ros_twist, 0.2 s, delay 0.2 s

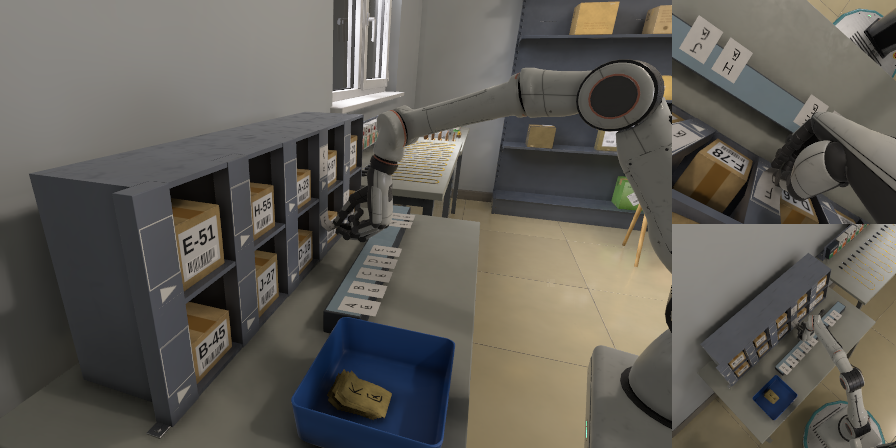R 781 -102 104, 80 16 -58, -57 -8 -82, 0, tips 22 55 176, 34 73 178, 9 76 178, -14 57 91, -30 56 83. Base. Camera 286 750 485, 48 -80 -36, -85 -52 1

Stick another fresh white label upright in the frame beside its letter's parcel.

twist: {linear: {x: 0.000, y: -0.001, z: 0.004}, angular: {x: 0.05, y: -0.02, z: 0.00}}
gripper: {position: 0.000}
thumb: {thumb_x: 0.000, thumb_y: 0.000, thumb_z: 0.000}
index: {index_x: 0.000, index_y: 0.000, index_z: 0.000}
middle: {middle_x: 0.000, middle_y: 0.000, middle_z: 0.000}
ring: {ring_x: 0.000, ring_y: 0.000, ring_z: 0.000}
little: {little_x: 0.000, little_y: 0.000, little_z: 0.000}
cmd_vel: {linear: {x: 0.000, y: 0.000}, angular: {z: 0.00}}
